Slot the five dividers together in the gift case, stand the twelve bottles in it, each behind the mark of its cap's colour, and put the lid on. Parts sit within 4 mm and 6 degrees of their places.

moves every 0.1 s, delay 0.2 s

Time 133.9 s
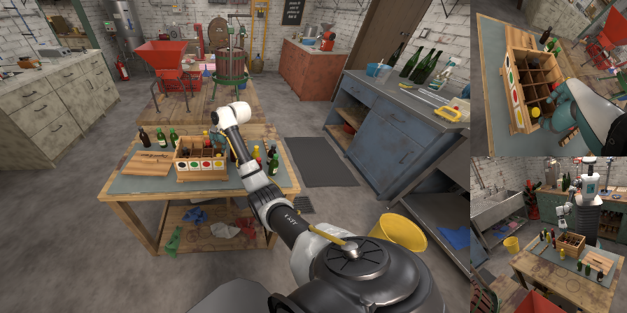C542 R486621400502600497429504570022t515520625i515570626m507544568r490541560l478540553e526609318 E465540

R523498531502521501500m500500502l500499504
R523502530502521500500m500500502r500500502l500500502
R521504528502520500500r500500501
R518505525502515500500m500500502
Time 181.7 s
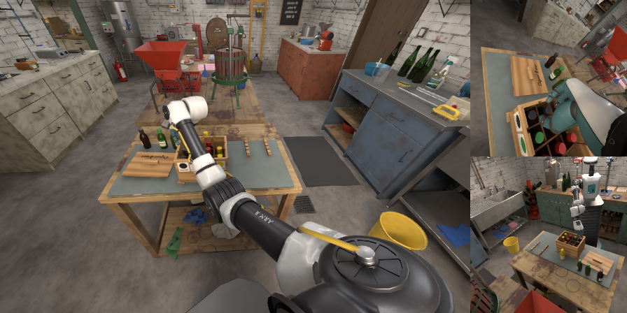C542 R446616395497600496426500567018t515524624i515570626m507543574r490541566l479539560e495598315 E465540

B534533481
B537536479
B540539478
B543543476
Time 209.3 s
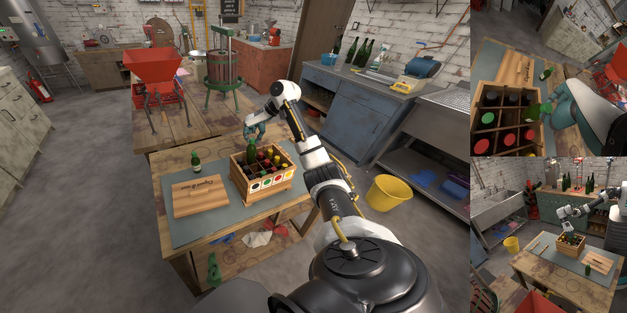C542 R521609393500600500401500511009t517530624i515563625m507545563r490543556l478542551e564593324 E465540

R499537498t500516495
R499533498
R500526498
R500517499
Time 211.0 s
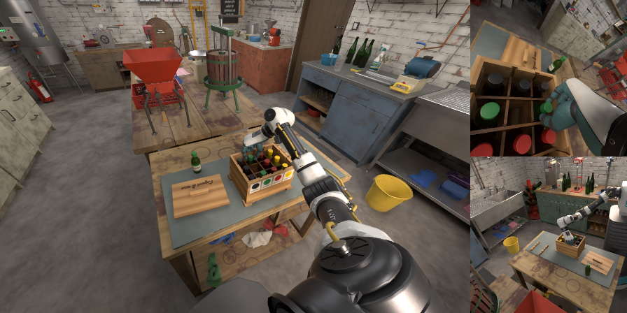C542 R522632393499600500401499511015t516526624i515568625m507545563r490543556l478542551e565601318 E465540

R500494498i500501500m500499506r500499504l500499503
R500487498t499499500r500498507l501498506
R495479499t499498500i500502500l500499504
R487472500500501500500m500500502r500500504l500500503
R473472502500505500500m500500502r500500502l500500502
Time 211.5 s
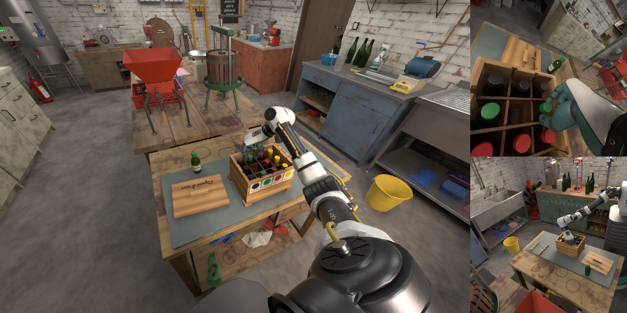C542 R522630393500600500401500511016t516525624i515569625m507544568r490541560l478541554e565601319 E465540

R458478504500510499500r500500502
R446486505500514499500m499500502r500500502
R441491506500516500500m499500502r500500502l501500501
R441495506500517500500m500500502r500499501
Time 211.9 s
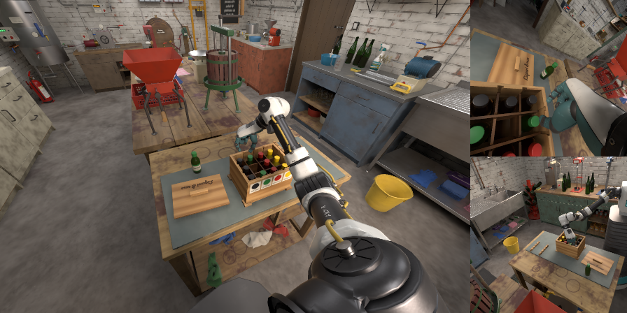C542 R512621395500600500402500517018t515524624i515570625m507544570r490541564l478540558e556601322 E465540

R441498505500517500500m500500502
R441500505500517499500m500500502l500499501
R440501506501517499500m500500502
R443503506501515499500
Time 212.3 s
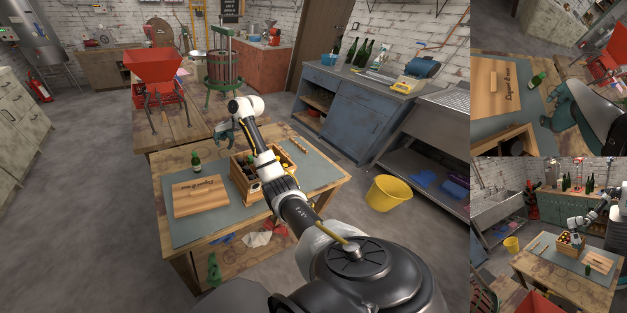C542 R489619398500600499408500540018t515524624i515571625m506544572r490540566l479540559e533605323 E465540

R448504505501511500500
R457504503501506500500
R469503502
R482503501
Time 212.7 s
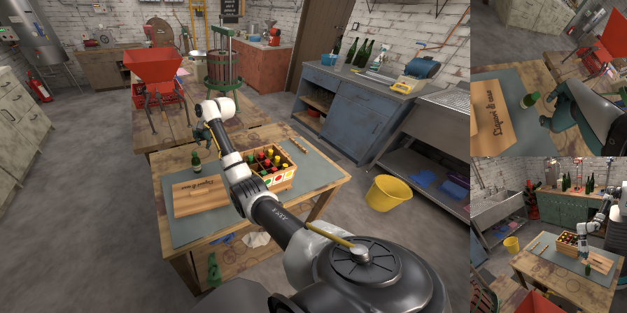C542 R469620401500600499417501556018t515524624i515571625m506544574r490540566l478539560e511602320 E465540

R492504500
R498504499
hold
hold
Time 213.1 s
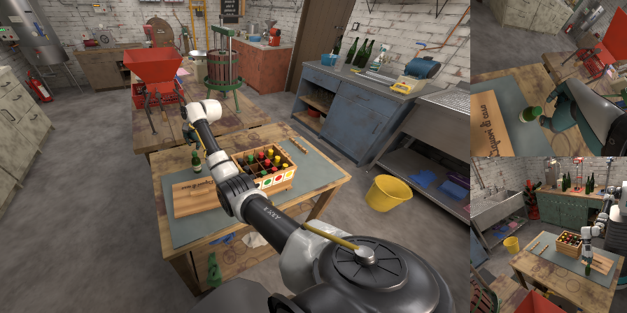C542 R458623402500600499419501559018t515523624i515571625m506544574r490540566l478539560e504599319 E465540

hold
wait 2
R499504499500501500500
R499511499
R499519498
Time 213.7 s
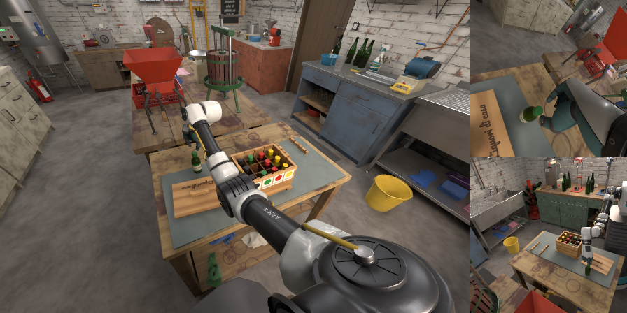C542 R458624402500600500419500559018t515523624i515571625m506544574r490540566l478539560e504599319 E465540

R499522498t500504500i500495500
R499519498
R499512499t500504500i500495500
R500505499t500503500i500495500
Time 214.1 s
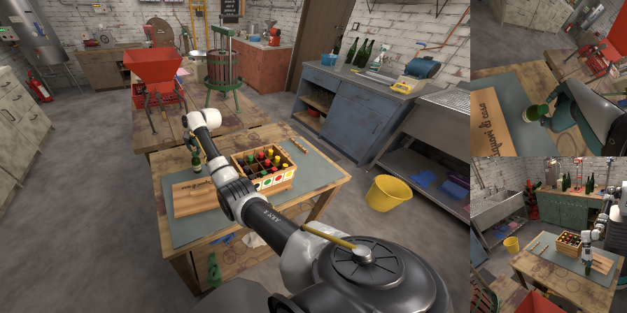C542 R457632402500600499420501560015t515525624i515568626m506544574r490540566l478539560e504601318 E465540

Rt500503500i500495500
R500499498t500498500i500494500
Rt500503499i500495498
Rt501511497i502490496m500500497r500501498l500501498
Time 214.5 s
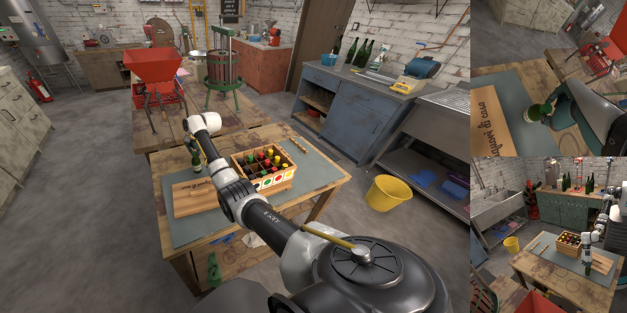C542 R457634402500600500420500559011t515528624i515564626m506544574r490540566l478539560e505602317 E465540

Rt502518495i503486495r500500497l501500497
Rt502518495i503485495m500500497r500500497l501501497
R500494498i502485495m500500497r500500497l501501498
R500488498t501516496m500500497r500500497l501500498
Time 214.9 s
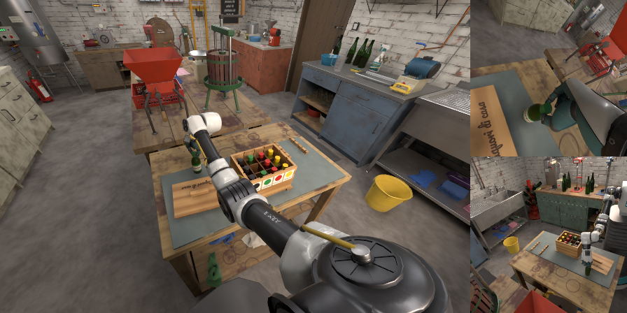C542 R457635402500600500420501559009t515529624i516562625m506544572r490540564l479539557e505602317 E465540

R499475499m500500497r500500497l500500498
R499459499m500500497r500500497l500500498
R501448499
R502444498m500500497r500501497l500501498
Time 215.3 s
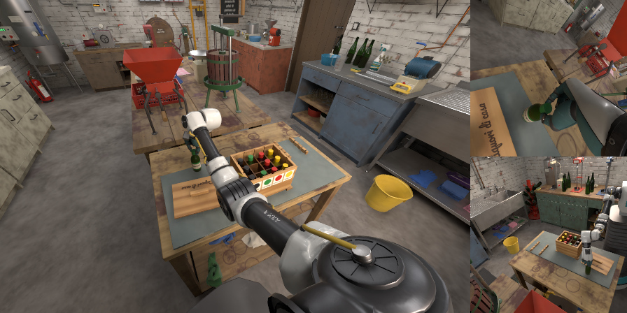C542 R457629402500600499420501559009t515529624i515562625m507544568r490540560l479540555e504601317 E465540

R510447496
R523453492m500500497l500501498
R536461488500496500500m500501498r499501499
R544470486500490500500
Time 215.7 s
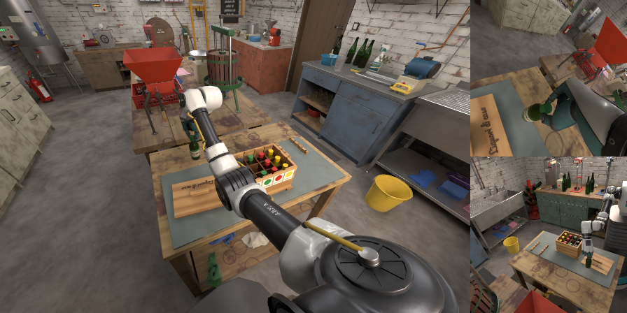C542 R460609401500600500420500560009t515529624i515562625m507544565r490541557l479541552e503595321 E465540

R549477485500484500500
R550482484500481500500r500502499
R551485484499480500500
R550489483499480500500
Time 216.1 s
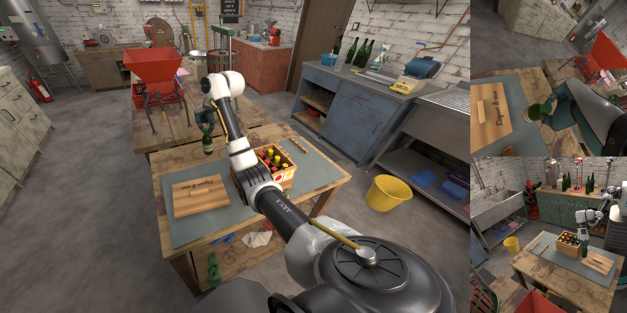C542 R477598396500600501412500547009t515529624i515562625m507545563r490542556l478541551e516596325 E465540

R551490483499480500500
R551492483499480500500
R552493484499480500500
R552495484500480501500
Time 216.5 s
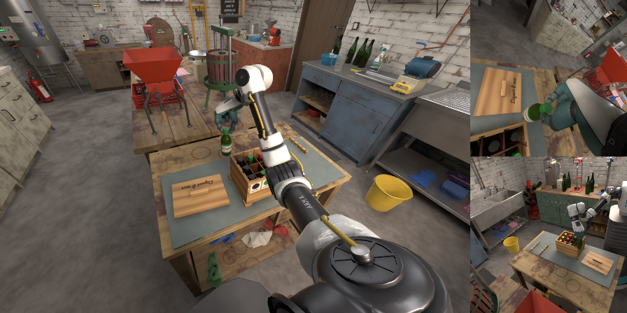C542 R497594390501600500402501521009t515529624i515562625m507545563r490543556l478541551e538595329 E465540

R549496484500481501500
R545497485499483501500
R536498488499488500500
R525499491499493500500
